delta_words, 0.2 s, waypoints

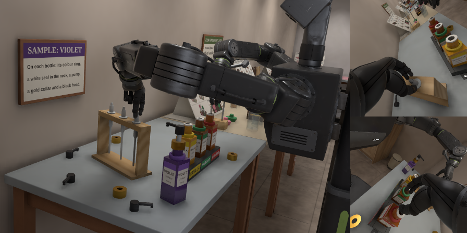R 167 230 1209, 3 100 -3, -43 -1 -90, 37, tips 13 15 104, 20 64 105, 5 64 105, -9 34 56, -18 33 50. L -91 256 1040, 0 100 0, -10 0 -99, 22, tips 13 -22 104, 20 -57 105, 5 -57 105, -9 -34 55, -18 -33 50. Base. Camera 1249, 2 24 97, 100 -9 0

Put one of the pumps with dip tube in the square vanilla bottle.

R right 1 tipaway 0 open 1t500500500i500501499m500500500r500500500l500499500 L down 10 tipaway 0 close 9t500496500i500504500m501504500r501500499l500500500 B500500500
